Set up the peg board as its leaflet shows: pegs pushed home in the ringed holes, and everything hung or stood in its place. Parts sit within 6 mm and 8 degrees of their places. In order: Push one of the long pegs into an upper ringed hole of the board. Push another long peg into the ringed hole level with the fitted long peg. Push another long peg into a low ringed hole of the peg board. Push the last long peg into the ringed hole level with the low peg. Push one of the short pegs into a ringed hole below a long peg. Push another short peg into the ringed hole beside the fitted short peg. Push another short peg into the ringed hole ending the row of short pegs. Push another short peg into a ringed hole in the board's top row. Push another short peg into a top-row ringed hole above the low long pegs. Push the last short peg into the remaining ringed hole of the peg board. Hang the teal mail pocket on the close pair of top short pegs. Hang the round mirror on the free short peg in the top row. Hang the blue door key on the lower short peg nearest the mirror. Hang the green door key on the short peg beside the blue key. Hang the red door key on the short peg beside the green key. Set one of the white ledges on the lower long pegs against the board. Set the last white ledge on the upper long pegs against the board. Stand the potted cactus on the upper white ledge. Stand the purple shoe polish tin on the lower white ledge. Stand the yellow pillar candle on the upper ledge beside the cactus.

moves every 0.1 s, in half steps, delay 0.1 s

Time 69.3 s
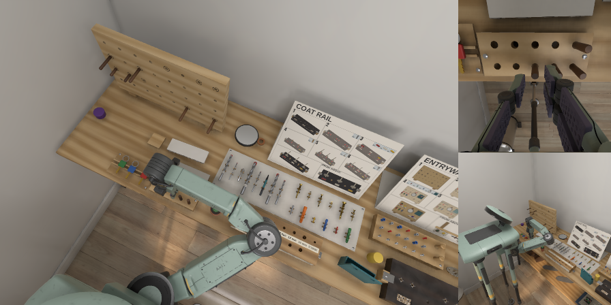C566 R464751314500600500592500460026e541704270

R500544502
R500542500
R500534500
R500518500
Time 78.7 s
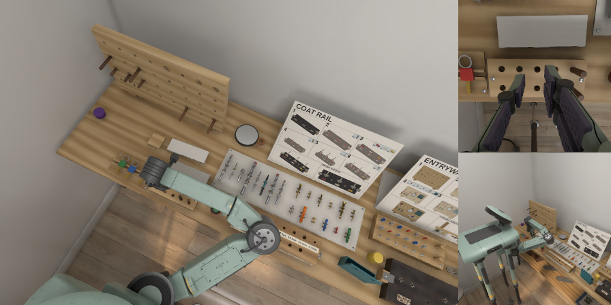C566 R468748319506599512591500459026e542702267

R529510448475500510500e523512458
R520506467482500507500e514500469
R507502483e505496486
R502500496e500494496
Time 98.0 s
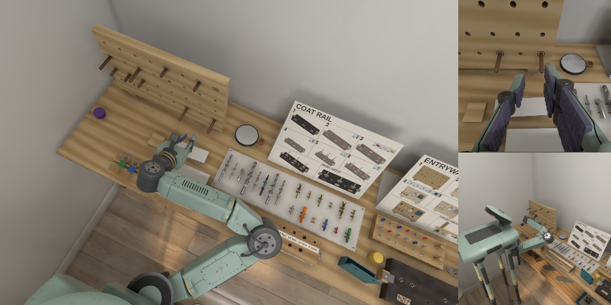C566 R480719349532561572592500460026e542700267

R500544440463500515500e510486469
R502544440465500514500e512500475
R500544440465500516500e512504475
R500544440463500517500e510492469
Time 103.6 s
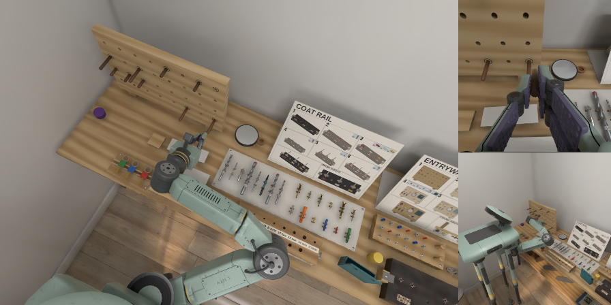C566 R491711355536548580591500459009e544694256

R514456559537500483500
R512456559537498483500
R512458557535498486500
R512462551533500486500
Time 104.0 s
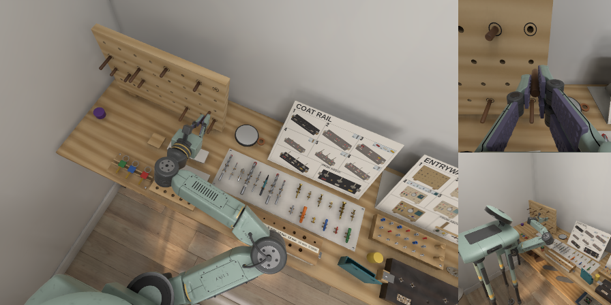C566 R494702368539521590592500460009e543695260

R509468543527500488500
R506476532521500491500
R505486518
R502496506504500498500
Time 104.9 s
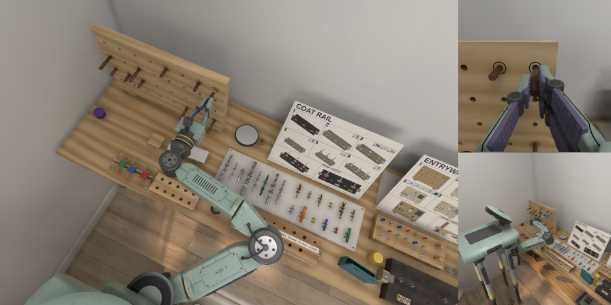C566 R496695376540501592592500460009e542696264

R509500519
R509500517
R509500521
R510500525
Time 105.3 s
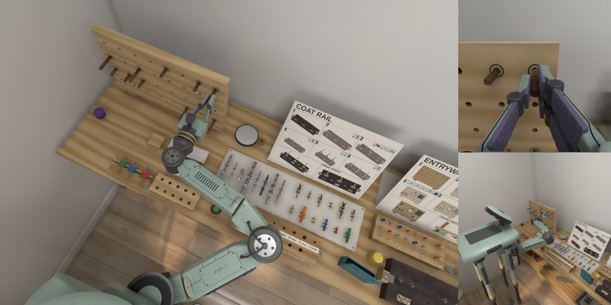C566 R498695380540500592592500460009e542697265

R512500525
R510500523
R507500518
R505500512
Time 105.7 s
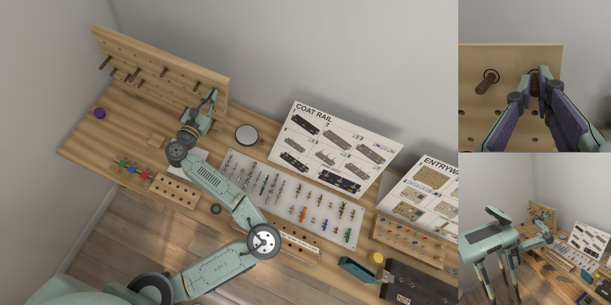C566 R500695386540500592592500460008e541698267

R502500506
hold
hold
R502500504500500500517
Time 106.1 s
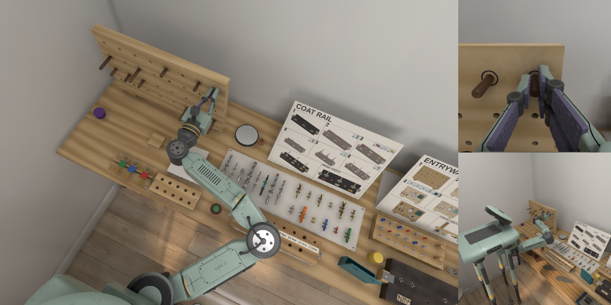C566 R501695386540500592592500460008e541698267

hold
hold
hold
hold
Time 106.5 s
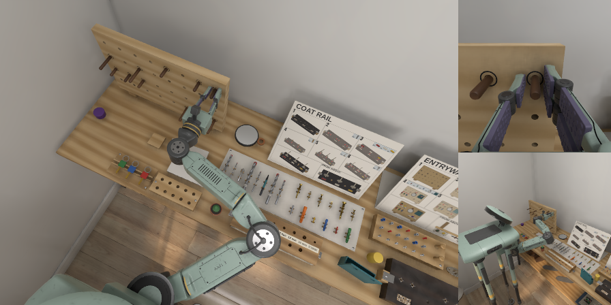C566 R501695387540500591591500460026e541699268

hold
R495500488
R488500471e501488488
R482500445500502502500e506486478
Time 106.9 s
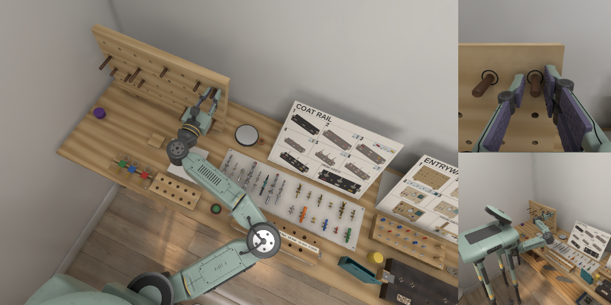C566 R500695384540500592592500460026e541698266

R483502423498504504500e512488467
R502506412497508510504e517496457
R538512411493514519500e524504442
R566516411492520525500e529514432
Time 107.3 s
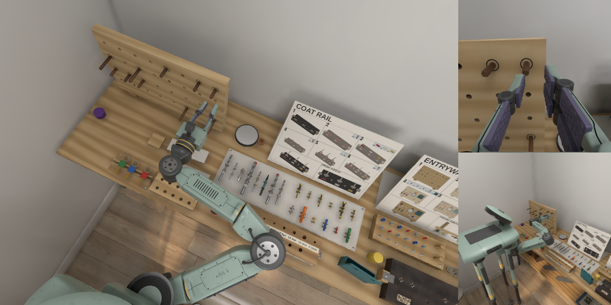C566 R501697367545505589589506455029e545697257

R578518414492524527500e529522432
R581520416492524527500e527526428
R583520416492524529500e523526424
R582520414492524529500
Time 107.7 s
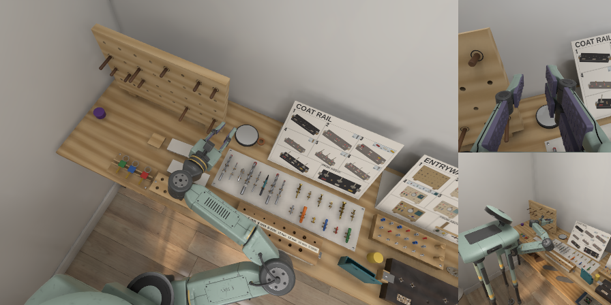C566 R517700349556519580578519441030e550702241

R582520414490524529500
R581520416490522529500
R582518414490524529500
R582518414492524529500
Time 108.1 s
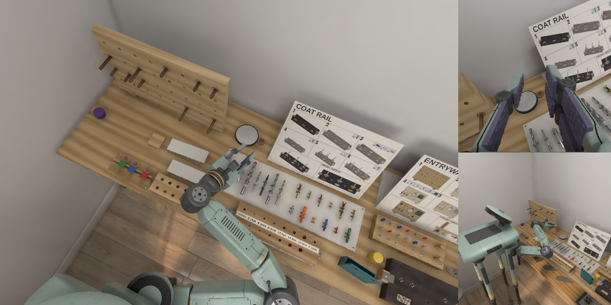C566 R534704331562537569562530428030e553710225

R580520414492524529500
R580520414490524529500
R580520414490524529500e486508417
R580518414490524529500e480494409
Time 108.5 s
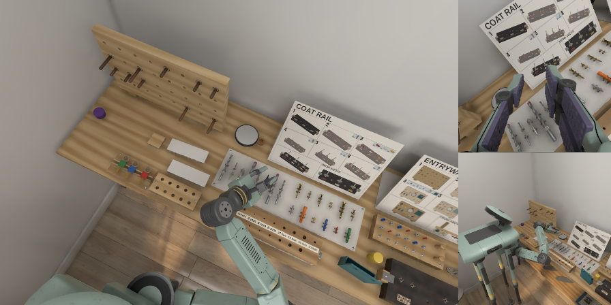C566 R550709313563554556542536417030e552716208

R578516414492524527500e479500423
R578518414492522529500e473494426
R579520416492522529500e471490430
R577518417490522527500e474490444
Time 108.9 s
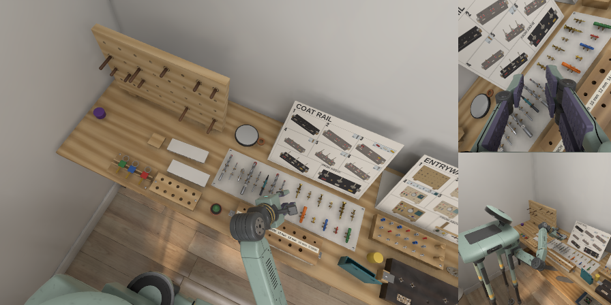C566 R567712295558569542521538410030e547715192

R578520414490524527500e472486446
R578520414490524529500e471476450
R576516415492522529500
R575516417492522527500e480480473
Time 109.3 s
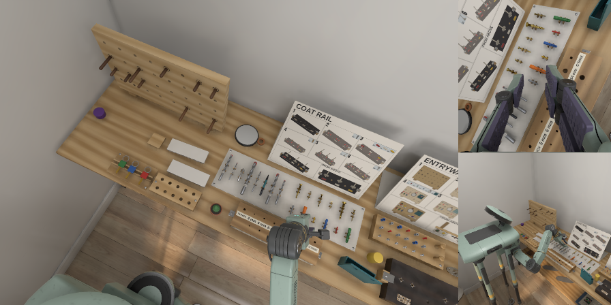C566 R583716277548583529498534406030e541712182

R577520417490522527500e478466477
R577518417490524527500e483464487
R575516417492522527500e486460495
R575516417492522527500e494466506
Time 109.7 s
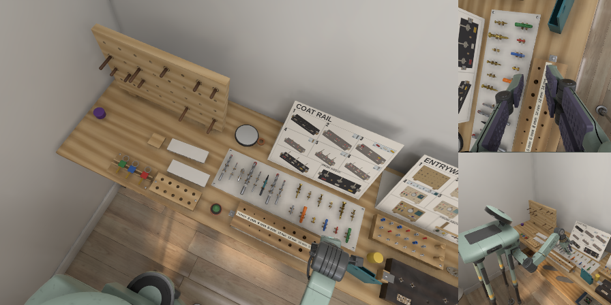C566 R599720259534593516477525406030e538705180

R576516415492524527500
R575518419492522527500
R577520419490522527500e515470545
R569516425490520523500e518468553
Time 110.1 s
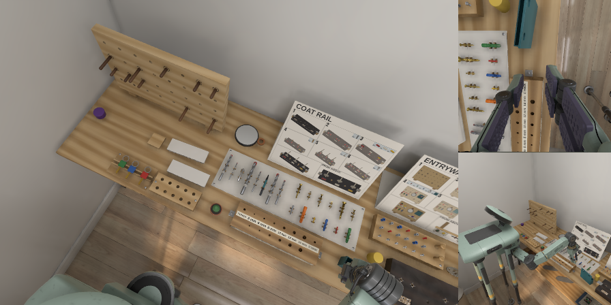C566 R615724241515599507458513410030e540700186

R560510436491518519500
R550512446493514517500
R545512455493512515500
R532508468495510510500
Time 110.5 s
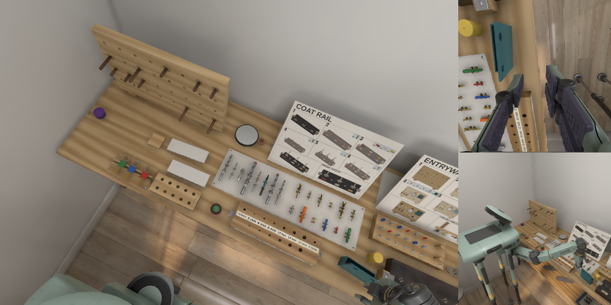C566 R626726228502600502447502415030e545697200

R515504485
hold
hold
hold
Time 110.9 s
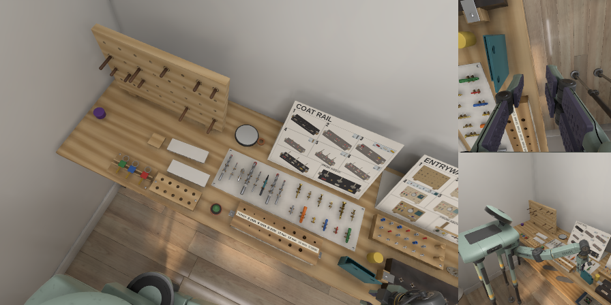C566 R628727226500600500445500417030e546697204

hold
B501500500
B510500500
B525500500
B539500501
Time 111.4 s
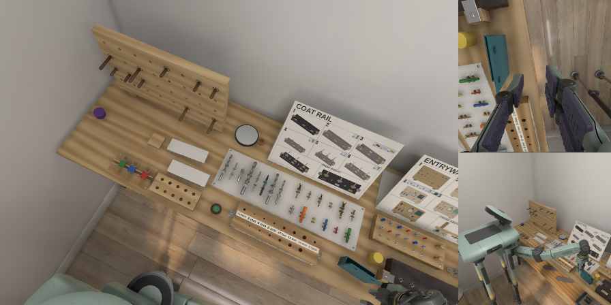C566 R629726228500600501445501417030e548697207

R502504506 B545501501
B540501501
R500498498 B525500500
hold
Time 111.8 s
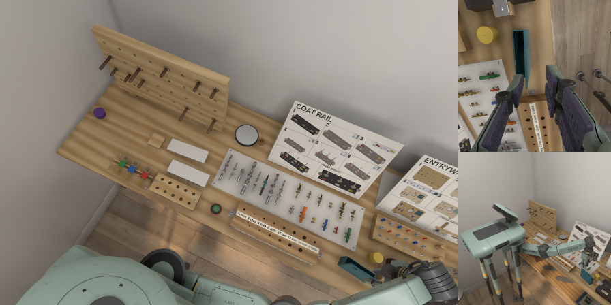C566 R636727245500600500445500416030e555697223

hold
hold
hold
hold
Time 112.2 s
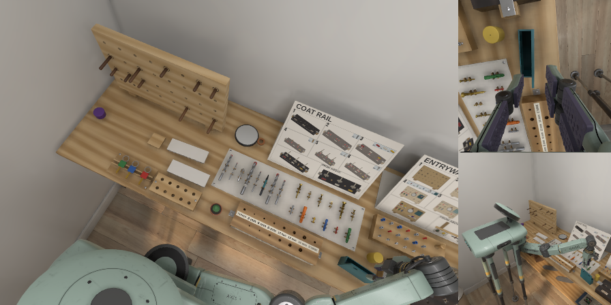C566 R636727245500600500445500417030e555697222

hold
R504518500
R508540499
R510560497
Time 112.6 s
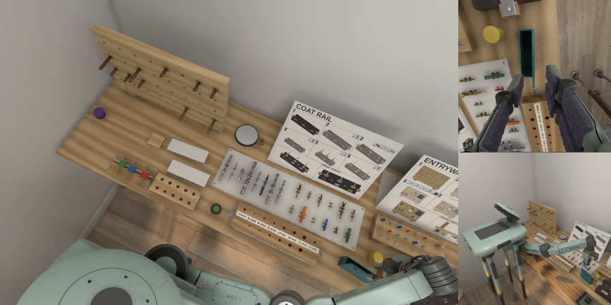C566 R637729245500600500445500416030e555699221

R510568495
R506564498
R502550500
R500534500
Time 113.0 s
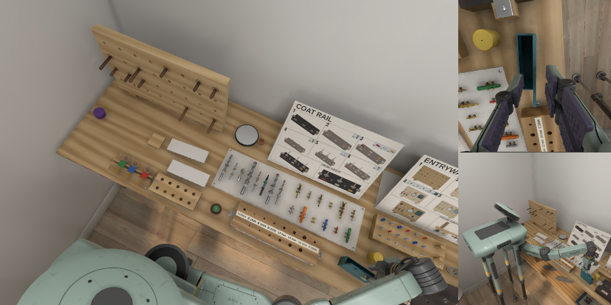C566 R639742244500600500445500416030e556706217

R500524500
R500514500
hold
hold
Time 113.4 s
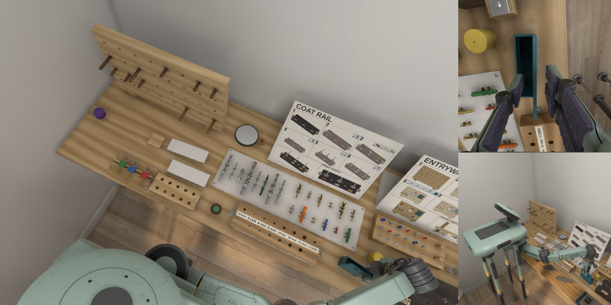C566 R639747244500600500445500416030e556707215

R500498500500498500470
hold
R500500500500500500500
hold
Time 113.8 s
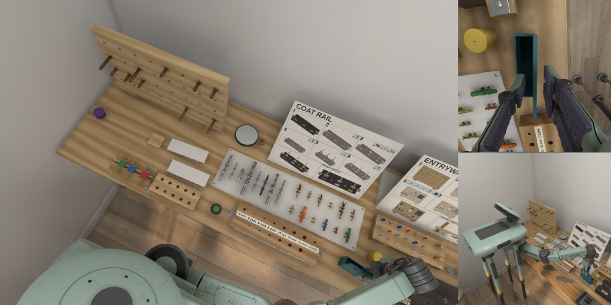C566 R639747244500600500446500416017e556707216

hold
hold
hold
hold
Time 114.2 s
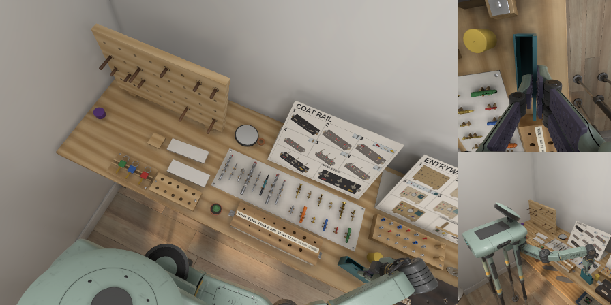C566 R639747244500600500445500416004e556707215

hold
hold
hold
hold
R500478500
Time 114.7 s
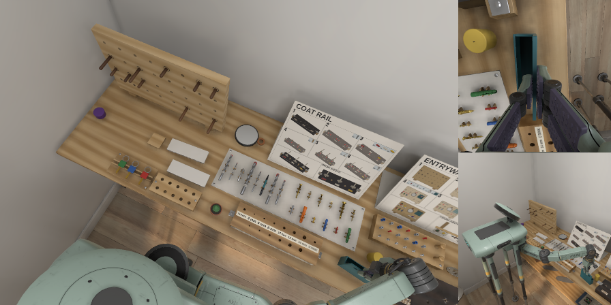C566 R639747244500600500445500416004e556707215

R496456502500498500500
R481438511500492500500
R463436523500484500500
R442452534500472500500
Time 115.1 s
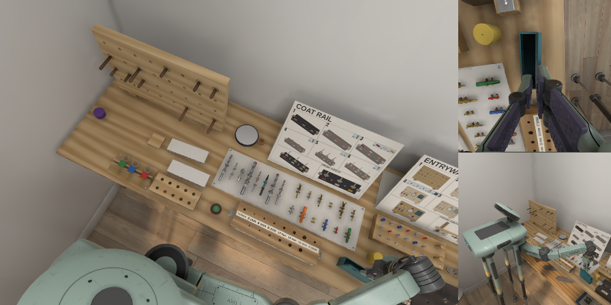C566 R635736246500600500450500413003e554702216

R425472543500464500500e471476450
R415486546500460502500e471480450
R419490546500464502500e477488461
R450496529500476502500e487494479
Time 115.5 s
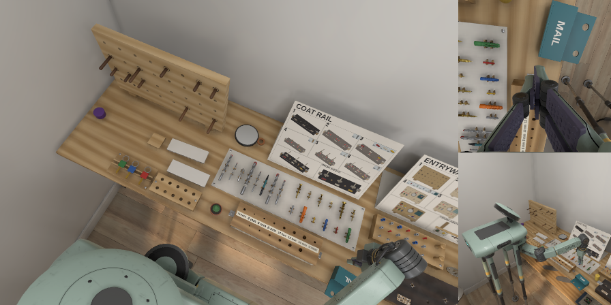C566 R619731256501600500475500403000e548698206

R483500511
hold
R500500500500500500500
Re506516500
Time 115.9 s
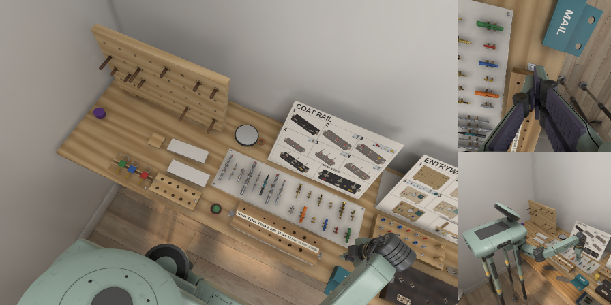C566 R616731257501600499479500402000e548697205

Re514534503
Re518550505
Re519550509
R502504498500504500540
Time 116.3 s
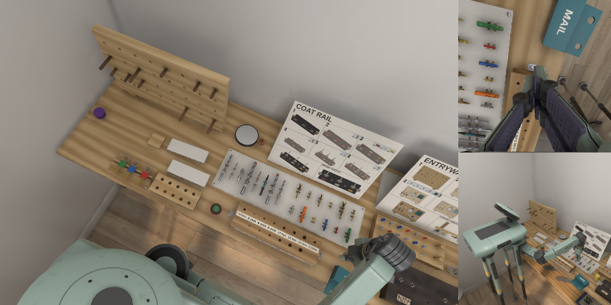C566 R616731257501600500479500402000e551706206

R502508494504512502540
R503510490506520504540
R505512488508524503540
R507514485510528503540
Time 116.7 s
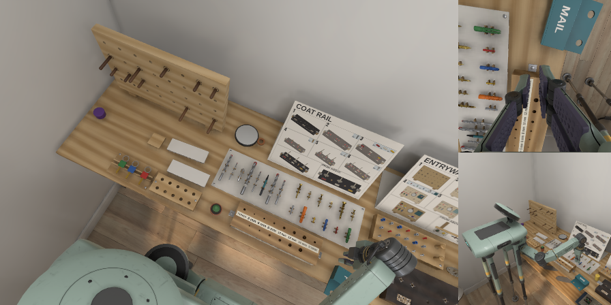C566 R617733255499600503467503406021e551709204

R507516483512532505540
R507518481515534507540
R507520481514538505540
R507520480512538505540
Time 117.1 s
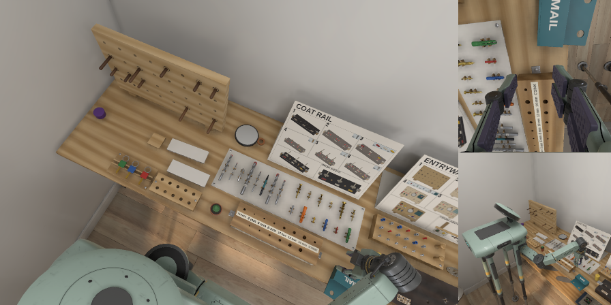C566 R619737252498599514444510418057e549713200

R507518483512536505540
R509518481515536507540
R509518481514536505540
R509518481512538505537
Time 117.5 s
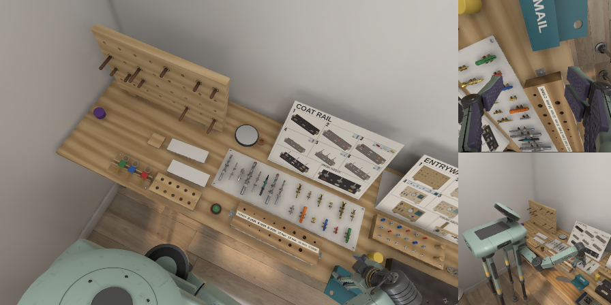C566 R620741248499597524424515437092e547718196

R507520481512536505500
R507520481512536505500
R509518481514536505500
R509518481515538507500e485532479
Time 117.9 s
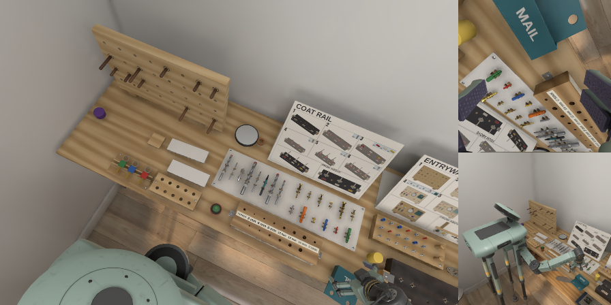C566 R622745244503594533409516461120e544723191

R509518481513536507500e485532481
R507518481512536505500
R509520479512536505500
R509518479514536505500
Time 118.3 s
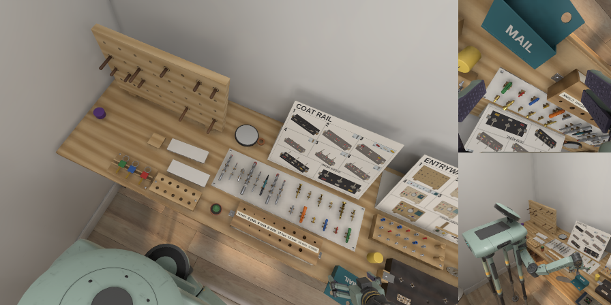C566 R624749240509591540402514489120e541729186

R509520481514536505500
R509518481512536505500
R509518481512536505500
R507518481512536505500
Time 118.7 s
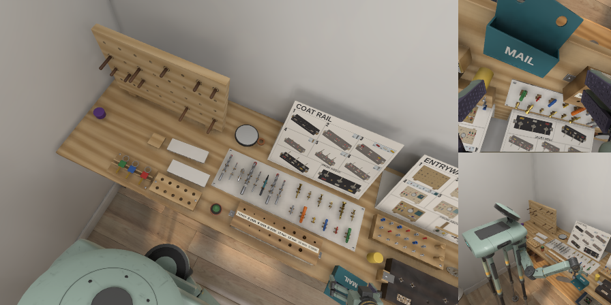C566 R625752236517587546402510516120e536735182

R509520479514538505500
R509518481514536505500
R507516483512530505500e483530491
R505512486508526503500e490540501
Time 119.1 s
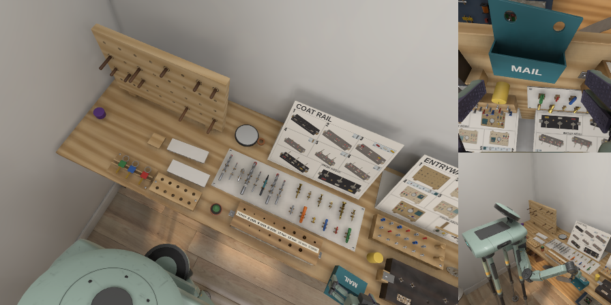C566 R627756232526583549409504541120e531741179

R505512488508522503500e494538504
R505510492506516504500e492524501
hold
R500500500500502500500
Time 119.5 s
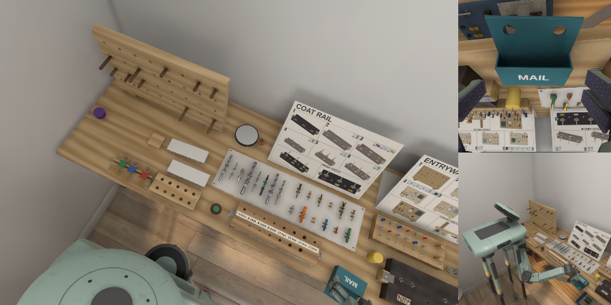C566 R628758230530582549415500552120e530746179

hold
hold
R507518508
R513534519
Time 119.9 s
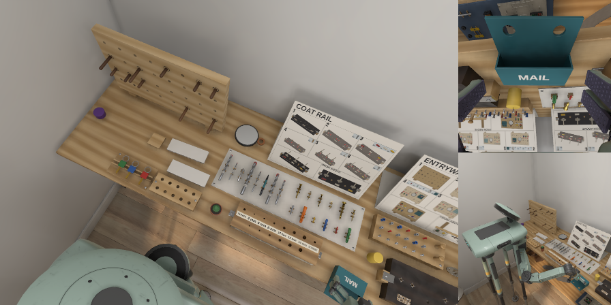C566 R628759230530582549415500552120e530747179

R518548529
R518548529
R514542525
R509528517
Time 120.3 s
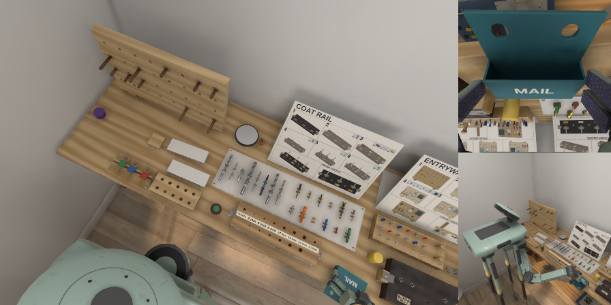C566 R632769236530582549415500552120e532751183

R505514508
hold
hold
R500498500500502500490
hold
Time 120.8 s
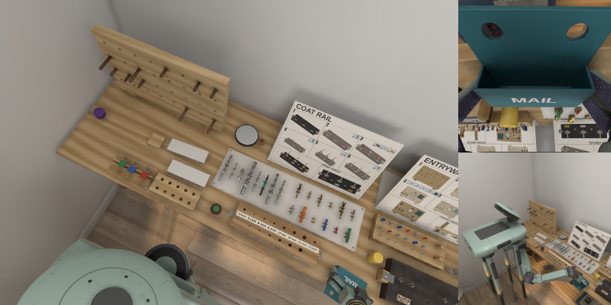C566 R632771237530582549415500552120e533752183

R500500500
hold
hold
hold
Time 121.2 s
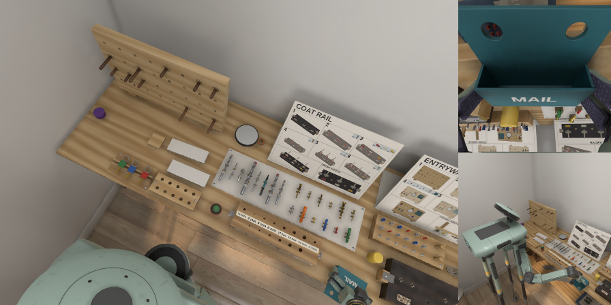C566 R632770237530582549415500553115e533752183

hold
hold
R500480500
R498458502498498500500
R487436511496490500500
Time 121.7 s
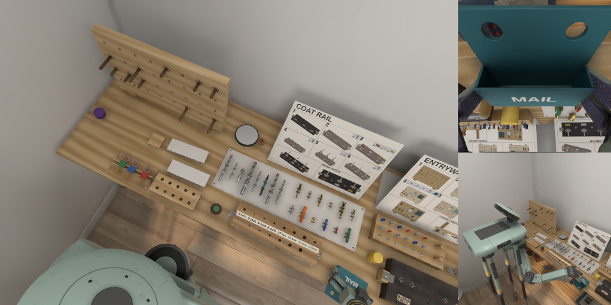C566 R632766237530582548415500553115e533749183

R471428520494482500500
R454438529490474501500
R442458538486468501500
R439470542484464501500
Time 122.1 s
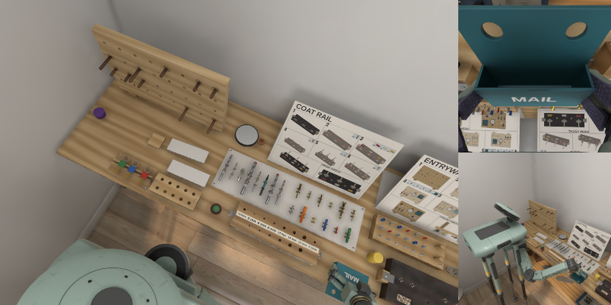C566 R624754243522586547407503537115e535741183

R437474544484462501500
R437474542484462501500
R437474542486464503500e510464505
R439472542486464503500e508452503
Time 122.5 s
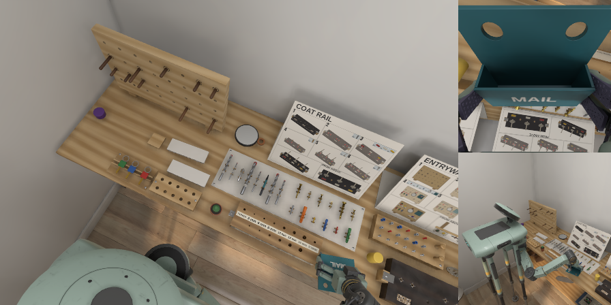C566 R610748252510591541401506511115e537735184

R437472542486464501500e506436500
R437474542484462499500
R437476542486462499500e500434502
R439474542488464497500e500430506
